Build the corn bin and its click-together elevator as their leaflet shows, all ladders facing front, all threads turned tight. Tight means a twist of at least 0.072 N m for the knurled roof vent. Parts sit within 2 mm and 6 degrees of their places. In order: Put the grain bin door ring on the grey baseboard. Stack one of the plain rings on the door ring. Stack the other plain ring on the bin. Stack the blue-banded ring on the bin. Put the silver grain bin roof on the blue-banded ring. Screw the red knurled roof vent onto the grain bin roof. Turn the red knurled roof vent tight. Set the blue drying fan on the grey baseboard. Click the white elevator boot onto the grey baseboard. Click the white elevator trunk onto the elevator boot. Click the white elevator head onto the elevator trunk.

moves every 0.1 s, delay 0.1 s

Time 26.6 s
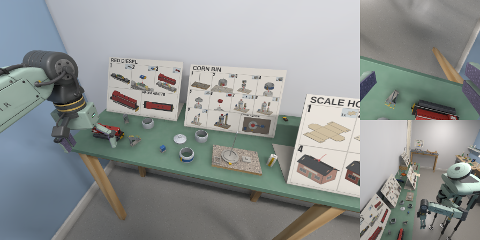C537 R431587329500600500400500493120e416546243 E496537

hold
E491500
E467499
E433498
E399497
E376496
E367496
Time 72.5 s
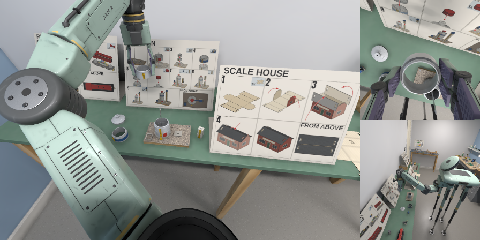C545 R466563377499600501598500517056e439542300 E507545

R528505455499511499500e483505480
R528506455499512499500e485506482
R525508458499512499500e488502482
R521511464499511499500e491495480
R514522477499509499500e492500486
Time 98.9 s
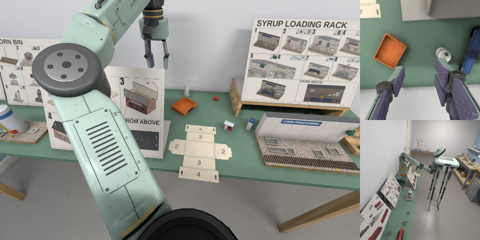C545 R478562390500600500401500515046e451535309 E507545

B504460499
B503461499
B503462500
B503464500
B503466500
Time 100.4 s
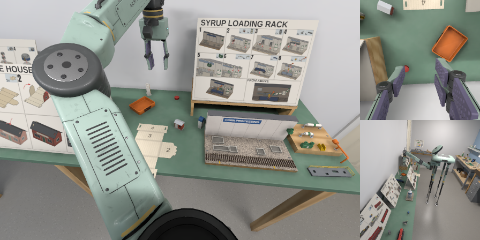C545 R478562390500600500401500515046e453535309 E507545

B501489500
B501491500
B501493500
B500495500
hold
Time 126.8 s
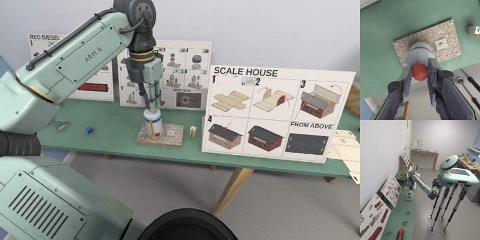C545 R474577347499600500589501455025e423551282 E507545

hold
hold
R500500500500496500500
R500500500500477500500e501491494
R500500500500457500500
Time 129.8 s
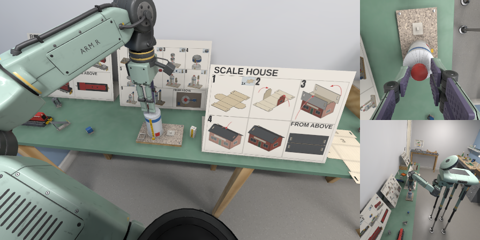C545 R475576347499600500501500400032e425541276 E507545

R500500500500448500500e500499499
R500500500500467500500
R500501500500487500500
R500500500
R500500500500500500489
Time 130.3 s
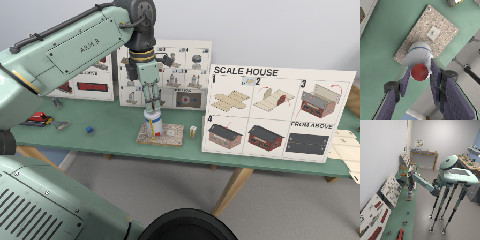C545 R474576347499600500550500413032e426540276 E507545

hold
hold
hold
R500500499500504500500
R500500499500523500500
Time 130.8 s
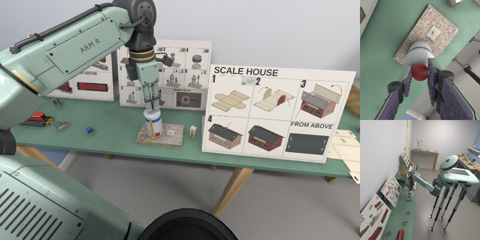C545 R474576347499600500548500412024e425540276 E507545

R500500499500543500500
R500500499500554500500e497513507
R500500499499556500500e499505503
R500500499499557500500e500500500
R500500499499555500500e500498499
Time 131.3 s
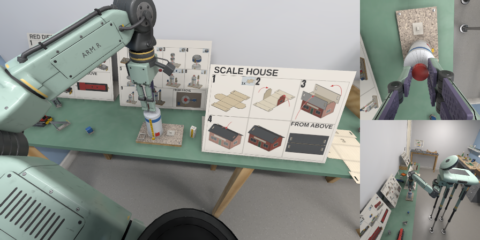C545 R474576347499600500470500405024e424545279 E507545

R500500499499556500500e500501501
R500500499499556500500e499502501
R500500499499557500500e499504502
R500500499500557500500e500498499
R500500499500556500500e501499500
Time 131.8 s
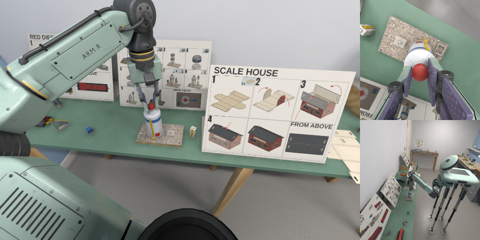C545 R475577347500600500401500485024e424546279 E507545

R500500499499556500500e501499500
R500500500499555501500e501498500
R500500500500555501500e500500501
R499500500500555500500e500498498
R499500500500556500500e500499499
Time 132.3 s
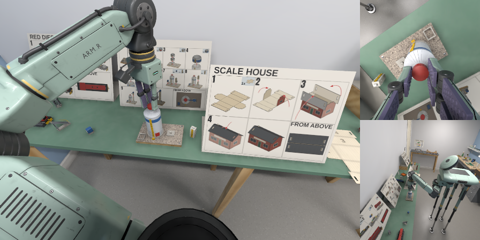C545 R475577347500600500428500570024e424546279 E507545

R500500500500556500500e500499499
R500500500500556500500e499503502
R500500500500556500500e500502502
R500500500500556500500e500499499
R500500500500556500500e500500500
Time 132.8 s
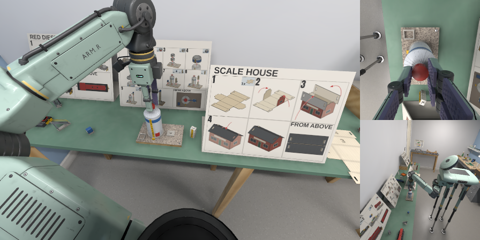C545 R475577347500600500522500598024e424546279 E507545

R500500500500555500500e501497499
R500500500500555500500e500500500
R500500500500556500500e500500500
R500500500500556500500e501498500
R500500500500556500500e500501501
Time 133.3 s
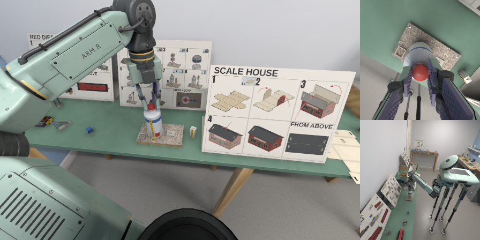C545 R474577347500600500595500532024e424546279 E507545

R500500500500555500500e498511506
R500500500500553500500
R500500500500533500500
hold
hold
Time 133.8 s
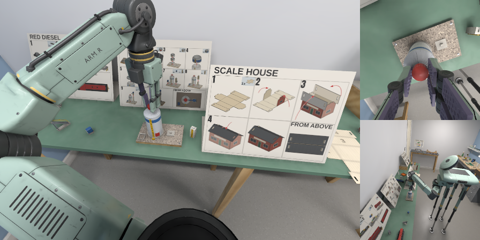C545 R474577347500600500589500454024e423552282 E507545

hold
R500500500500500500508
Re501496498
hold
hold
R500500499500488500500
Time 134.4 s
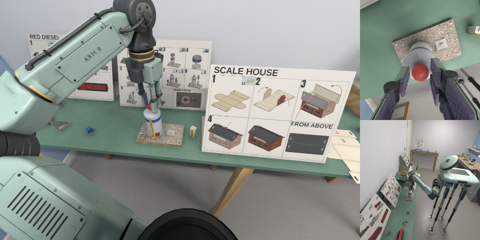C545 R474576347499600500589501454032e423550282 E507545

R500500499500466500500e502487493
R500500500500451500500e503479488
R500499500500445500500e505476487
R500500500500444500500
R500500500501445500500e502490494
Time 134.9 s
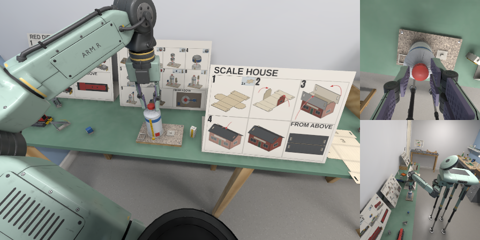C545 R474576347499600500597501526032e425541276 E507545

R500500500501446500500e500497497
R500500500500445500500e500498499
R500500500500445500500e500501501
R500500500500444500500e499504502
R500500500501445500500e499503501
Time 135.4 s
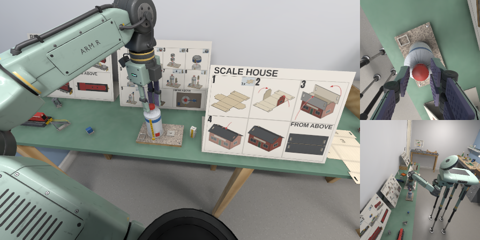C545 R474577347499600500530500595032e425541276 E507545

R500500501501444500500e499503501
R500500500500445500500e500499499
R500500500500444500500e500501501
R500499500500444500500e500500500
R501500500500446500500e500499499
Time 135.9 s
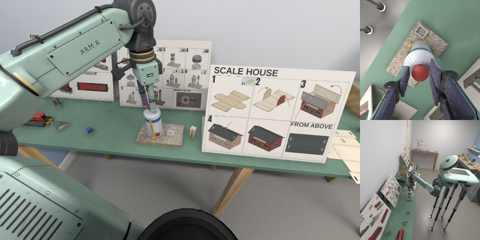C545 R474577347499600500434500575032e425541276 E507545

R500500500500446500500e500500500
R500500500500445500500e500499499
R500500500501444500500e499502500
R500500500501444500500e499501500
R500500500500445500500e500499499
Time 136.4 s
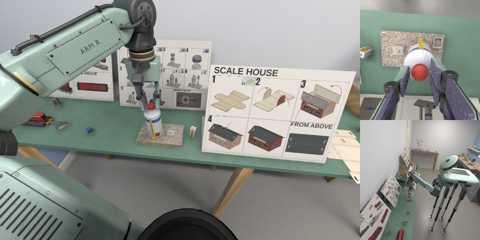C545 R475577347499600500401499483032e425541276 E507545

R500500500500445500500e500501501
R500500500500445500500e500499499
R500500500500444500500e500500500
R500500500500444500500e500500500
R500500500501444500500e500500499
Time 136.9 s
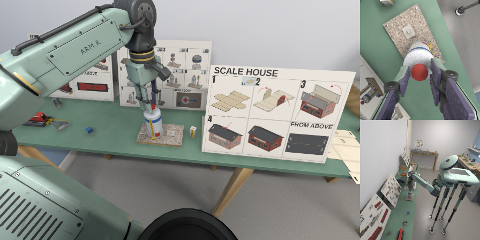C545 R474577347499600500453499412032e425541276 E507545

R500500500501445500500e501496497
R500500500500445500500e500498498
R500500500500456500500e499502501
R500501500500479500500
hold
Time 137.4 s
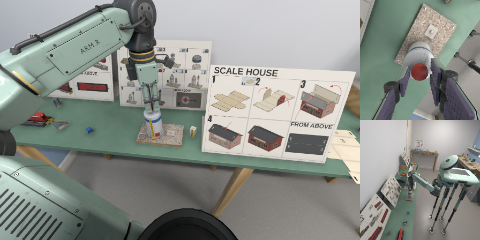C545 R475577347499600500548500412032e425541276 E507545

R500500500
R500499500500500500489
hold
R500500500
hold
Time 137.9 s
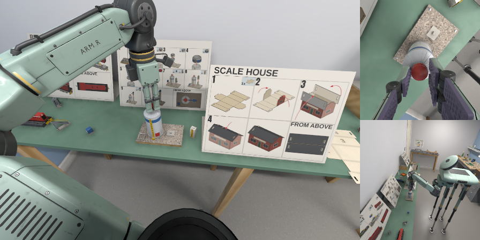C545 R474577347499600500550500413024e425540276 E507545

hold
hold
R500500500500513500500
R500500500500534500500
R500500500500549500500e496516508
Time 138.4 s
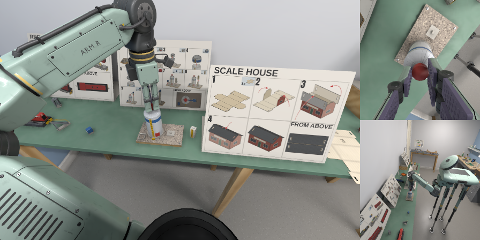C545 R474577347499600500538500407024e425541276 E507545

R500500499499555500500e498508504
R500500499499555500500e500499499
R500500499499556500500e500503502
R500500499499555500500e500501501
R500500499499555500500e500502502
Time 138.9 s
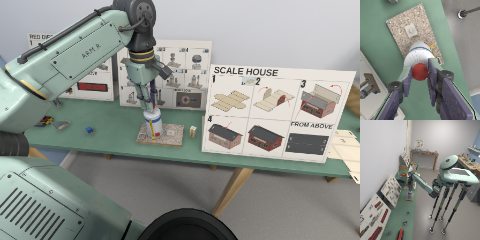C545 R474576347500600500434500425024e424546279 E507545

R500500499499555500500e500498499
R500500499499557500500e501498500
R500500499500555501500e500500500
R500500499500555501500e501497499
R500500499499556500500e500499500
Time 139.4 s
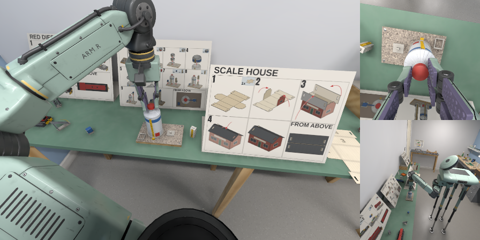C545 R475577347500600501400500507024e424546279 E507545

R500500499499555500500e501498500
R500500499500555500500e500499499
R500500500500556500500e500500500
R499500500500557500500e500503502
R499500500500555500500e500503502
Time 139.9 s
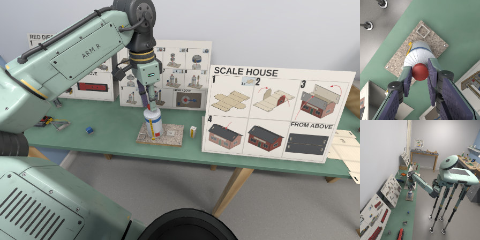C545 R475577347500600500462500593024e424546279 E507545

R500500500500555500500e500498499
R500500500500555500500e500500500
R500500500500555501500e500500500
R500500500500556500500e500499499
R500500500500555500500e500499500
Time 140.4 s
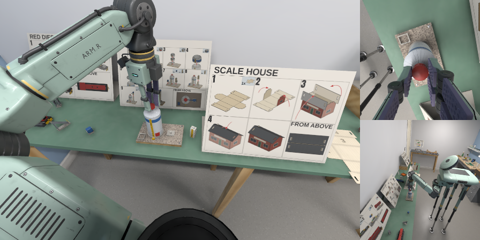C545 R475577347499600500551500586024e424546279 E507545

R500500500500555500500e501497499
R500500500500555500500e500502501
R500500500500556500500e500501501
R500500500500556500500e499505503
R500500500500555500500e498512507
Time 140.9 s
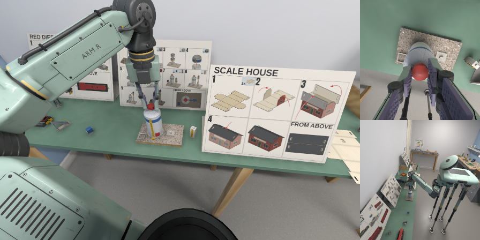C545 R474577347500600500600500502024e424546279 E507545

R500500500499543500500
R500500500500522500500
hold
R500500500500500500500
hold
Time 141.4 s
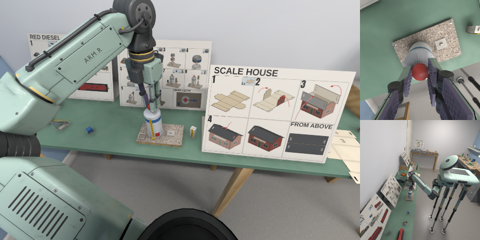C545 R474577347500600500589500454024e423551282 E507545

R500500500500500500510
R500500500500500500508
hold
hold
R500500500500488500500e501493496
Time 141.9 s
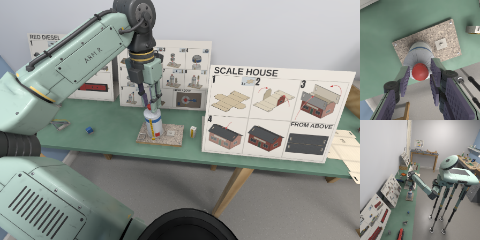C545 R474577347500600500589500454032e423551282 E507545

R500500500500466500500
R500500500500450500500e503479488
R500500500500444500500e505474485
R500500499500443500500e504481488
R500500499501445500500e502492495
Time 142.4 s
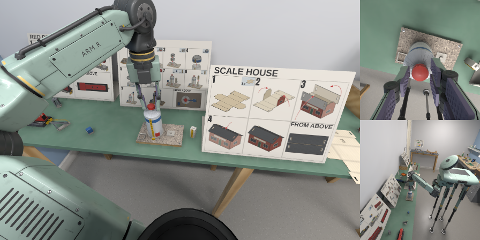C545 R474577347499600499594501535032e425541276 E507545

R500500501501445500500e499501500
R500500500500445500500
R500500500500444500500e500501501
R500500500500443500500e500502501
R500500500500445500500e500501500
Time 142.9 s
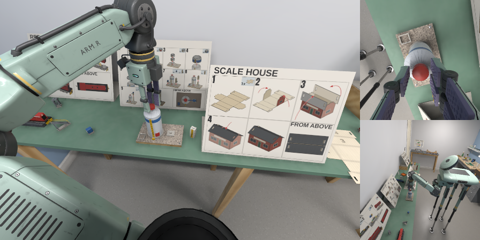C545 R474577347499600500529500596032e425541276 E507545

R500500500500445500500e500500500
R500500500501444500500e500499499
R500500500501444500500e499502501
R500500500500444500500e500501501
R500500500500445500500e501499500
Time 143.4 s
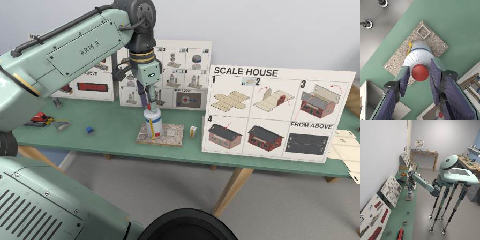C545 R475577347499600500427500568032e425541276 E507545

R500500500500445500500e500501501
R500500500500444500500e500499499
R500500500500444500500e500500500
R500500500500445500500e500500500
R500500500501444500500e500499499
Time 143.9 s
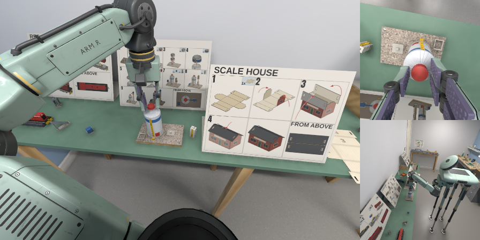C545 R474577347499600500403499474032e425541276 E507545

R500500500501444500500e499501500
R500500500500444500500e500499500
R500500500500445499500e500501501
R500500500500444500500e500501500
R500500500500445500500e500499499
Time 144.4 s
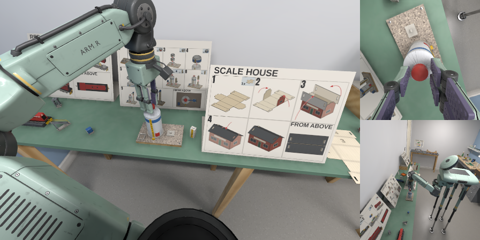C545 R474577347500600500462500407032e425541276 E507545

R500500500500444500500e501498499
R500500500500445500500e500499499
R500500500500456500500e500501501
R500500500500479500500
hold
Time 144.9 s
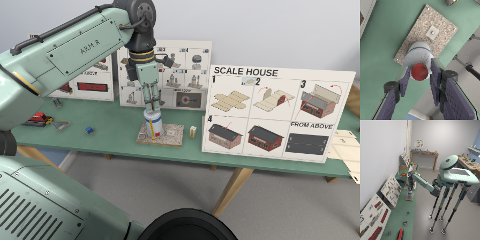C545 R474577347500600500549500413032e425540276 E507545

hold
R500500500500500500489
hold
hold
hold
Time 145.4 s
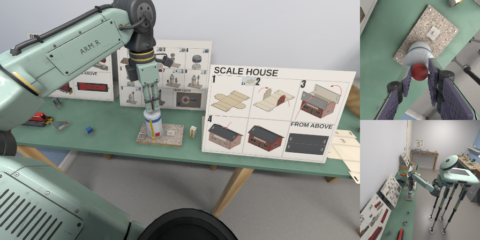C545 R474577347500600500550500413024e425540276 E507545

R500500500500512500500
R500500500500534500500
R500500500500551500500e496516509
R500500499500557500500e498508504
R500500499500556500500e500499499
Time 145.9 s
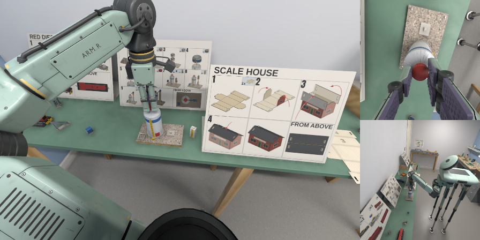C545 R474577347499600500490500401023e424546278 E507545

R500500499500557500500e500503502
R500500499499556500500e500502501
R500500499499557500500e500502502
R500500499499556500500e500499500
R500500499500556500500e500499500
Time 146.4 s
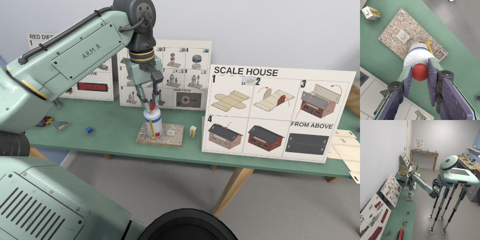C545 R474577347500600500409500458023e424546279 E507545

R500500499500557500500e500500500
R500500499500556500500e501497499
R500500499499556500500e501500501
R500500499499557501500e501498500
R500500500500556500500e501498500
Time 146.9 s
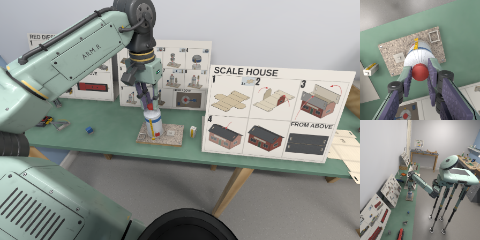C545 R475577347500600500417500556023e424546279 E507545

R500500500500557500500e500500500
R500500500500557500500e500499499
R500500500500556500500e500500501
R500500500500558500500e500499499
R500500500500556500500e501499500
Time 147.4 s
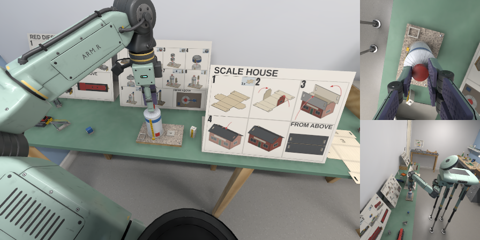C545 R474577347500600500506500600024e424546278 E507545

R500500500500557500500e501500501
R501500500500556500500e499503502
R500500500500544500507e500498499
R500500500500523500500
R500500500500507500500
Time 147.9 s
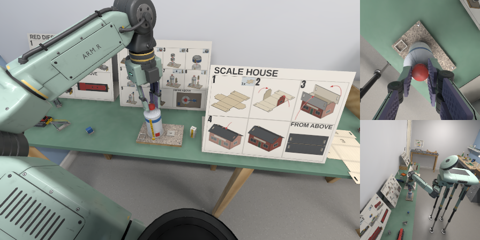C545 R474577347500600500576500565024e424545278 E507545

hold
hold
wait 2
R500500500500518500500e499505503
R500500500500536500500e500500500
R500500500500545500500e500501500
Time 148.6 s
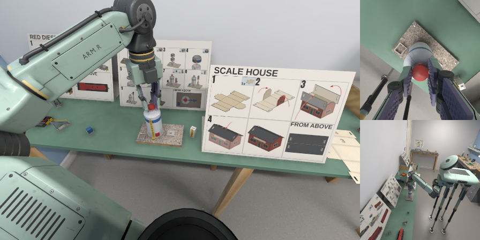C545 R474577347499600499586501550024e424546279 E507545

R500500500500543500500e500496496
R500500500500527500500
R500500499500509500500e500497497
hold
hold
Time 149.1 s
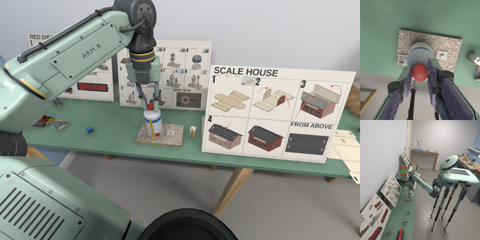C545 R474577347499600500600501504024e424545278 E507545

R500500500500500500510
R500500500500500500508
hold
R500500500
R500500500500497499500
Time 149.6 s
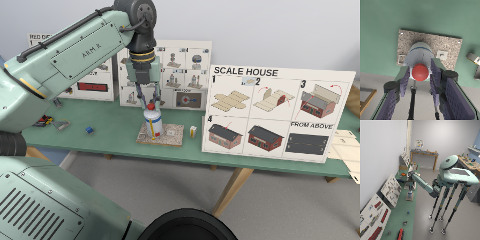C545 R474577347499600500600501504032e424545278 E507545

R500500500500480499500e502490494
R500500500500460500500
R500499499500451501500e502492496
R500499500500449500500
R500500500500450500500e500500500
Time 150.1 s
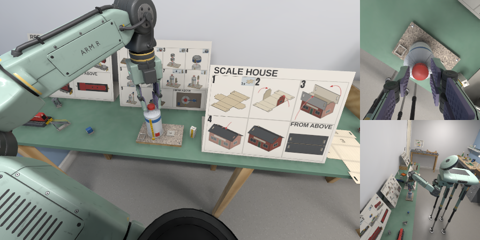C545 R475577347499600500583501556032e425541276 E507545

R500500500500448500500e499503501
R500501500500449500500e500501500
R500500500500450500500e500499499
R500499500500449500500e500498499
R500500500500449500500e499503501
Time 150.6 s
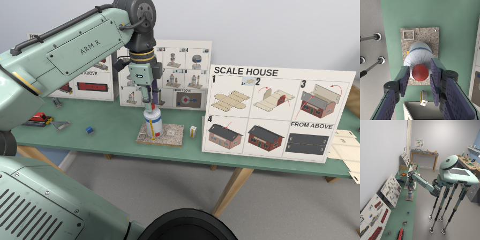C545 R474577347500600500504500600032e425541276 E507545

R500501500500449500500e500501500
R500500500500450500500e499503501
R500499500500449500500e500498499
R500500500500453500500e500501501
R500500500500469500500
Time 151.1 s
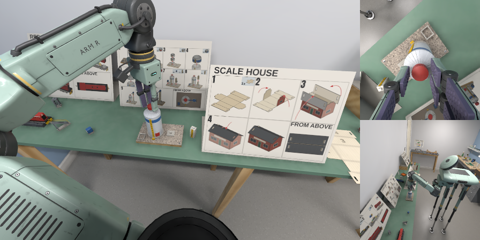C545 R474577347500600500418500557032e425541276 E507545

R500500500500488500500
R500500500
R500500500500500500489
hold
R500500500
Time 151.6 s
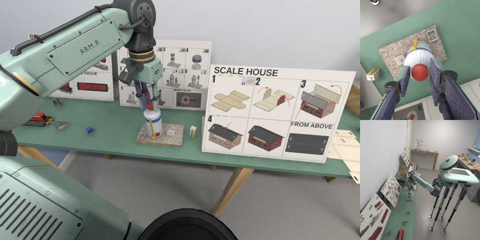C545 R474577347500600500412500548028e425541276 E507545

hold
hold
hold
R500500500500518500500
R500500500500537500500
R500500500500544500500e497513508
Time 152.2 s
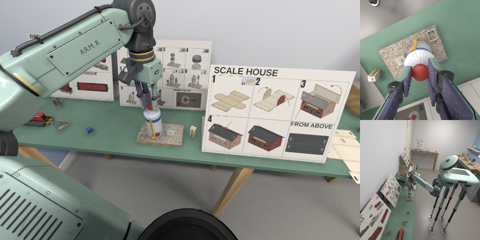C545 R474577347500600500417500556024e425542277 E507545

R500500500500542501500e500501501
R500500500500527501500
hold
hold
hold
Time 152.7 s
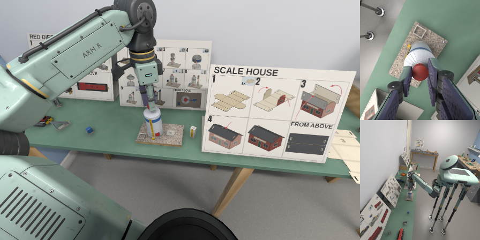C545 R475577347499600500460500592024e424546279 E507545

R500500500500500500511
hold
hold
hold
hold
